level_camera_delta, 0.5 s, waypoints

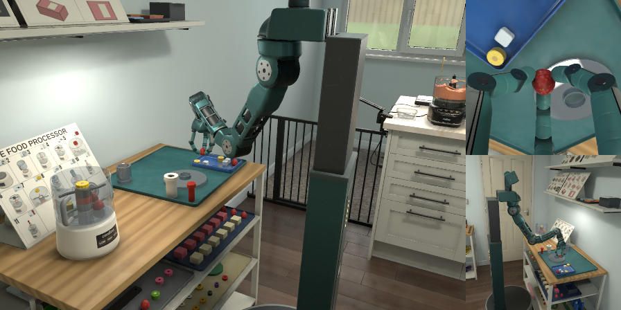R -113 594 1633, -1 100 1, -17 1 -99, 22, tips 0 -19 151, 17 10 152, -17 10 152. Base. Camera 699, 1 35 94, 100 -2 0

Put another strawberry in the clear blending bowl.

R380405371500445500485t500509496i487492493m513493494 B500500500
